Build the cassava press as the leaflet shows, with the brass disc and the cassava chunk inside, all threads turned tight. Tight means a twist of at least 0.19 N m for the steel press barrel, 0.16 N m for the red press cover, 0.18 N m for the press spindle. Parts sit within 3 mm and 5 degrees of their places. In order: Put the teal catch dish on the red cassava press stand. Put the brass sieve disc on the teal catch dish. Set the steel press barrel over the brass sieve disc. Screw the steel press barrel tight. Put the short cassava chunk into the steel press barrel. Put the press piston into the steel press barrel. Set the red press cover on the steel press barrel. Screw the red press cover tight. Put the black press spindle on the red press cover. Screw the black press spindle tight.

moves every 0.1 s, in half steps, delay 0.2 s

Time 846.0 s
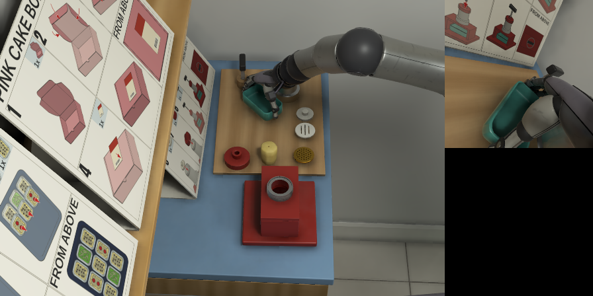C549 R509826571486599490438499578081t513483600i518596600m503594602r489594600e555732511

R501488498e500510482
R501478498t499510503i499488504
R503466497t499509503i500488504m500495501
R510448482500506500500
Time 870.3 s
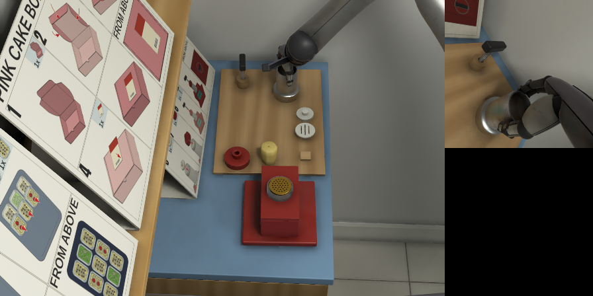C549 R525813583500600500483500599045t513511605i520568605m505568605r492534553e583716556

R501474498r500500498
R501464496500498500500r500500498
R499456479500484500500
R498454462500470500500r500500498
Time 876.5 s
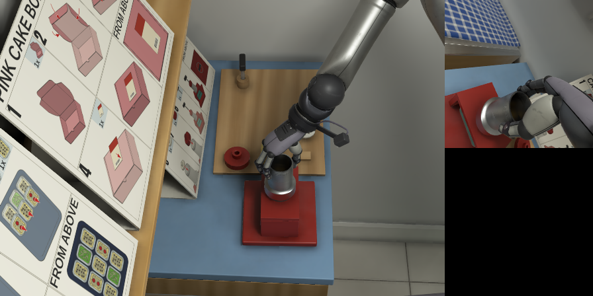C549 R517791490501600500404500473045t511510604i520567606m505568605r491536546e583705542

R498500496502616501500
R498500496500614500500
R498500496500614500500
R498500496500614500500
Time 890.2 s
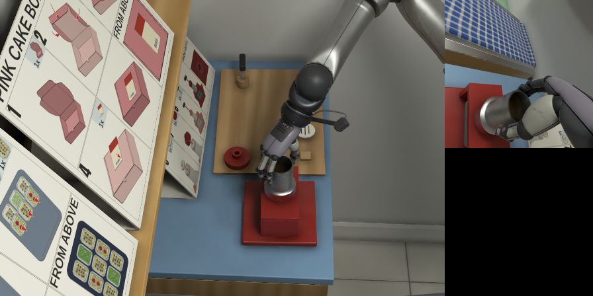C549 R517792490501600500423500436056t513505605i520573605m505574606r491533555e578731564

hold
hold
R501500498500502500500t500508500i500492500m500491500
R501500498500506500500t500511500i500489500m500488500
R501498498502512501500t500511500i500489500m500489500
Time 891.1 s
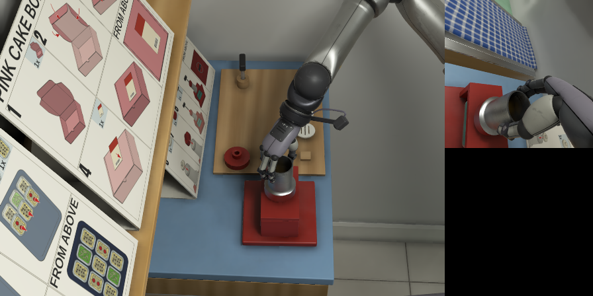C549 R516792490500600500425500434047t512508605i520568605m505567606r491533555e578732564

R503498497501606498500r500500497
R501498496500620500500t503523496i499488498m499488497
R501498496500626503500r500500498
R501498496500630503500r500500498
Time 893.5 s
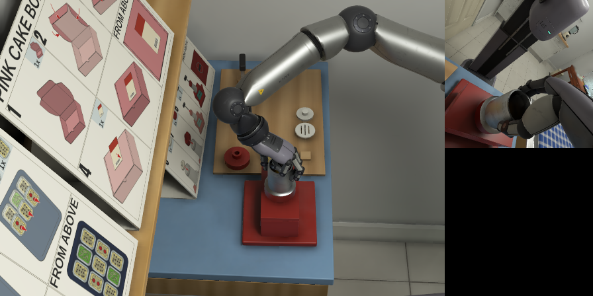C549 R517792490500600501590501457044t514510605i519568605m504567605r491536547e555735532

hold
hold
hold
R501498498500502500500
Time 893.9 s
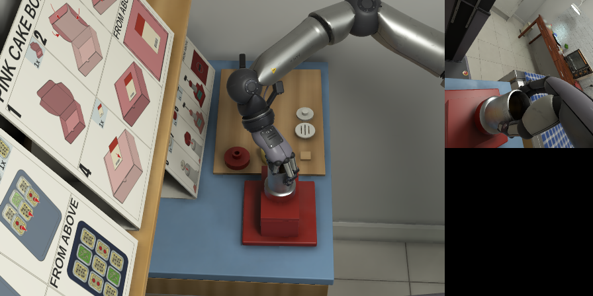C549 R517792490500600500559500419044t513510605i519568605m505567605r491536547e560739548

hold
hold
R503498500500498500500t501518497i499490499m500490498
R503498500500490500500t500507500i500496500m500496500
R501498498500470500500t500499500i500501500m500501500
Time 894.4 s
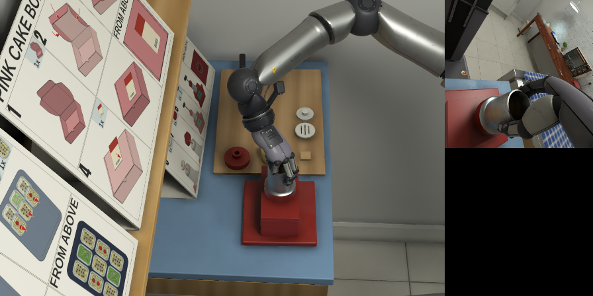C549 R516792490500600500558500418044t513510605i520568605m505567605r491536547e561739548

R501498498500446500500t500498500i500502500m500502500
R500498500500416500500t500497500i500503500m500503500
R501498498500392500500t500496500i500504500m500504500
R501500498500376500500i500504500m500504500r500499503
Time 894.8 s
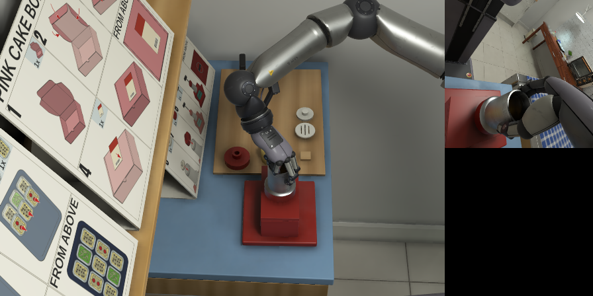C549 R517792490500600500569500427048t513509605i520570605m505569606r491536547e559740545

R503498497500370500500i500502500r500499504
R503498497500368500500r500499504
R504496495500370500500t499500500i500499500r500499505e497464428
R504498495502370501500m500499500r500499504e512434432
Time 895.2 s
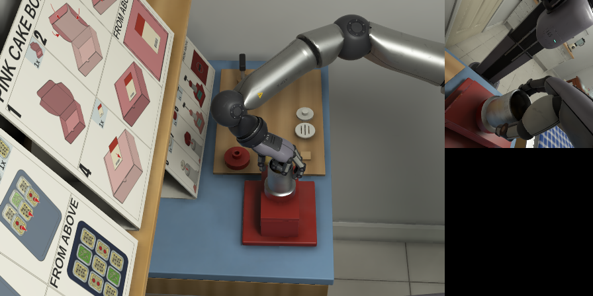C549 R516793491500600500599500487056t513505605i520574605m505573606r491535549e553742531

R503496497502370501500r500499504e525414438
R503498500502368501500e535412451
R503496503501368498500
R503498503501370498500e536436504
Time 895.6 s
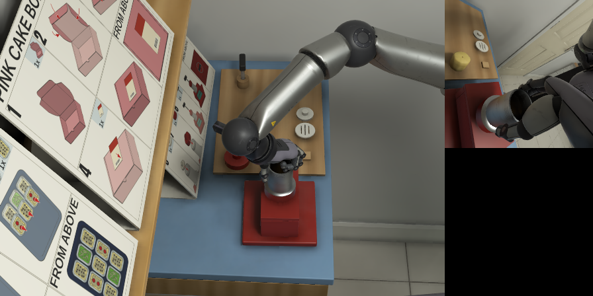C549 R516792490499600500580501560056t512505605i520573605m505573606r491534554e554733520

R502498501500370500500
R501498498500370500500
R501498498500370500500
R503498497500370500500
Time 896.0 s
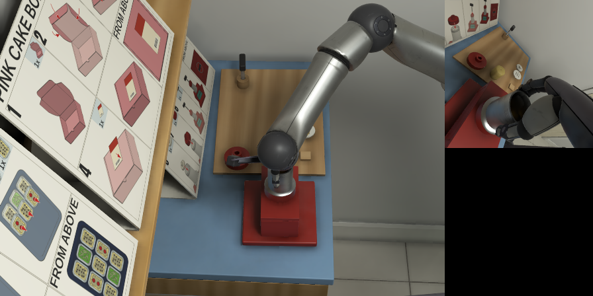C549 R516792490500600500525500597056t512505605i520573605m505573606r491534555e560722518

R504498498500370500500
R504498498500370500500
R503498500500370500500
R501498498500370500500
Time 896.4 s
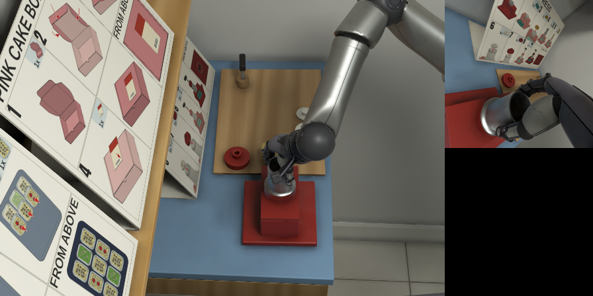C549 R516792490500600500450500587055t512505605i520573605m505573606r491534555e566716530

R501498498500370500500
R501498498500370500500
R501498498499370502500e535560599
R501498498499378502500
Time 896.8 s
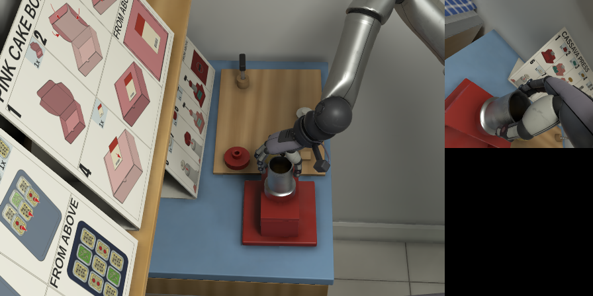C549 R517792490501600500402500517055t512505605i520573605m505573606r491534555e573718548

R498498499499386502500e513568563
R498498499499412502500
R498498499499446502500
hold
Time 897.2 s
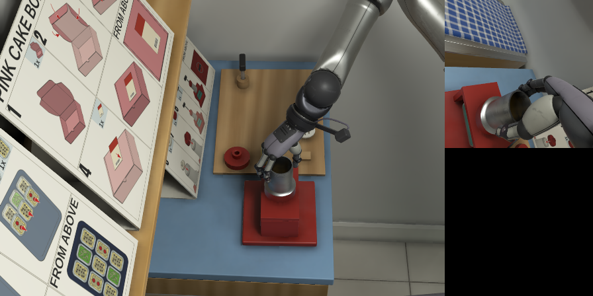C549 R517792490500600500415500447055t512505605i520573605m505573606r491534555e578727562

hold
hold
hold
R501500498500502500500t500507500i500492500m500491500
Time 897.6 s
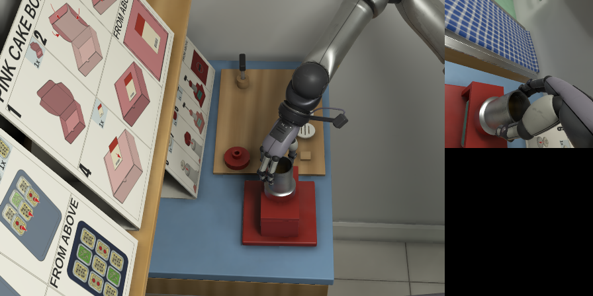C549 R517792490499600500430499428055t512505605i520573605m505573606r491534555e577732565

R501500498500506500500t500511500i500489500m500488500
R501498498500512500500i500489500
R501498498500520500500t500501500i500499500m500498499
R501498498501538498500t502510499i499496499m500495498r500500499
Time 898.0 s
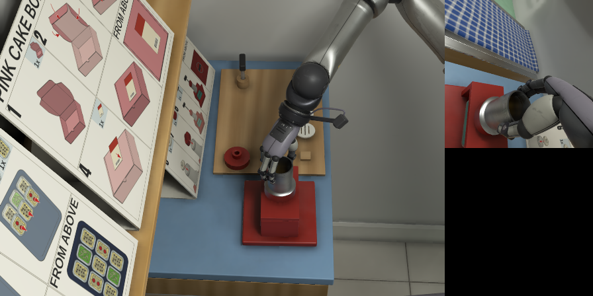C549 R517792490500600500429499429047t512509605i520568606m505567606r491534555e578732565

R501500498501560498500t503519497i499493499m500491497r500500497e497470479
R503500497501586498500t503522497i499490499m500489497
R503500497500606500500t502523496i499488498m500487497
R503498497502620501500i499487498r500500498
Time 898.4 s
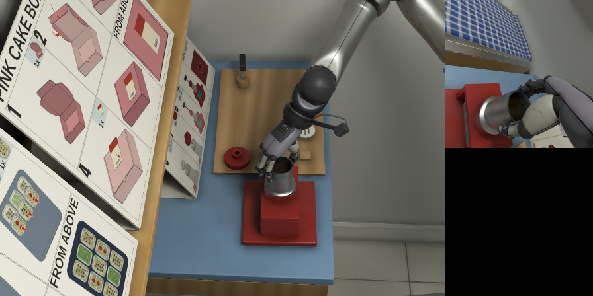C549 R517792490501600500414501449045t512510605i520568605m505567605r491534553e578729563

R501498496502626501500r500500498
R501498496502630501500t503522496r500500498e455464398
R501498496500630503500
R501498496502630501500t504523496i499489499r500501498
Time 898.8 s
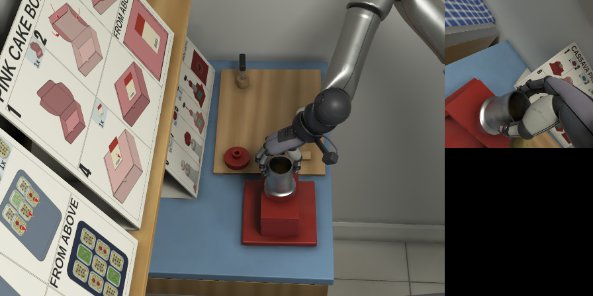C549 R517792491501600500401501516044t511510605i520567605m506566605r491534551e573720551

R501498496502630501500
R501498496500630500500
R501498496500630500500t505523496r500501498
R501500496500630500500
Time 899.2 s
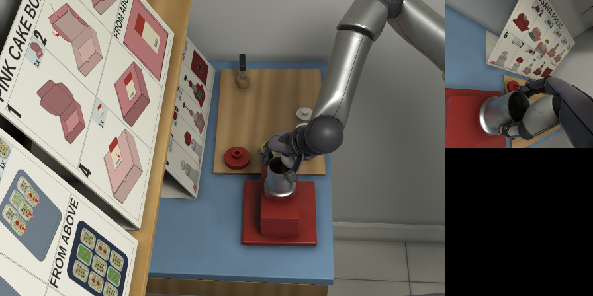C549 R517792491500600500440500580044t511509605i520566606m505566606r491535549e566718534

R499500494501630498500
R499500494501628498500e473536444
R498500496498628499500t506523496i498489498r500501500e478532454
R498498496498630499500
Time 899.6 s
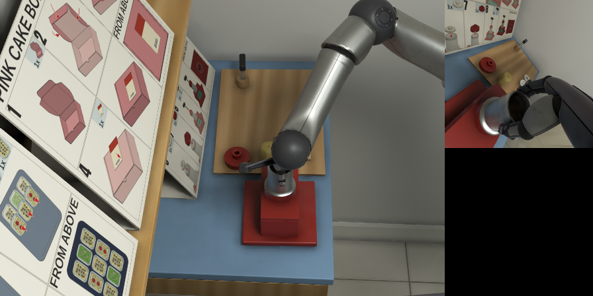C549 R517793491500600500512500599044t511509605i520566606m505566606r491536547e560722521

R498498496499630502500
R497498497500630500500
R497500497500630500500
R497500500497630500500
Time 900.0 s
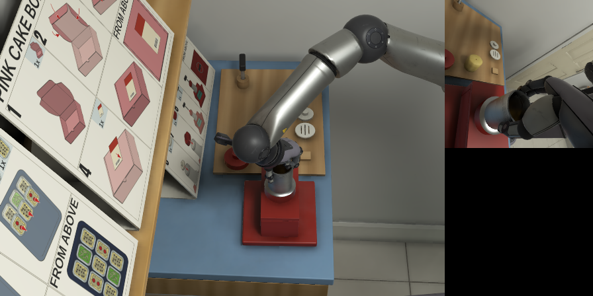C549 R517793490500600501577500564044t513510605i520567606m505566606r491537547e556728515

R497500500497630500500e497526576
R497500500497630500500e501534602
R497500500498630499500e512546624
R499498502498632499500e526544633
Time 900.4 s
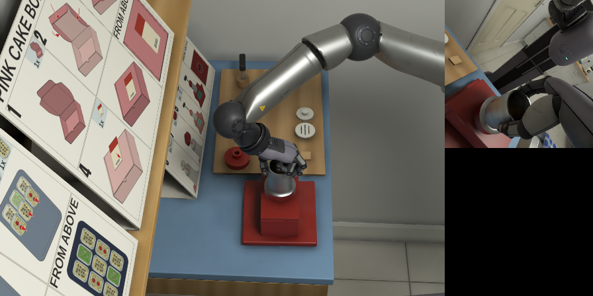C549 R517793490499600501600501503044t513510605i520568605m505567606r491537547e555732522

R498498499497628500500e538536627
R498498499497594500500t509522496i498488498m498486496
R498496499497554500500t514522496m498485496
hold
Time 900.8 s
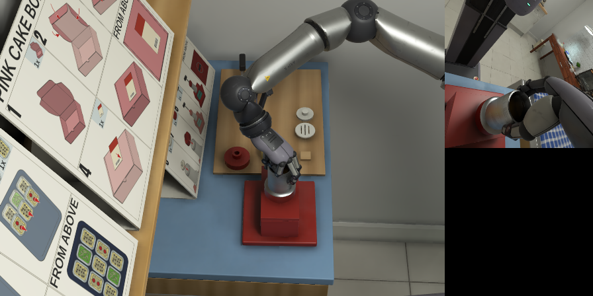C549 R517793490500600501569501428043t505511604i521567605m506567606r491537547e558739542

Rt518521496i498487498m500488497
hold
Rt512517498i498489499m500492498
R506496505499500502500t506506500i499496500m500497499
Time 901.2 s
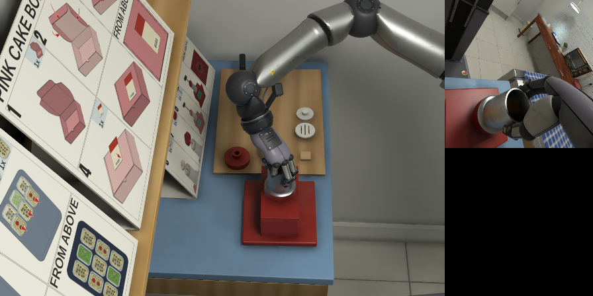C549 R516793489500600500558500419041t506512604i521567605m505564605r491537547e560739548

R506496505499494502500t500499500i500501500m500501500
R506498505500474500500t500498500i500502500m500502500
R505498504500450500500t501497500i500503500m500502500
R502498501500418500500t501496500i500504500m500502500
R500500497500392500500t504495501i499505500m501504500r500499503
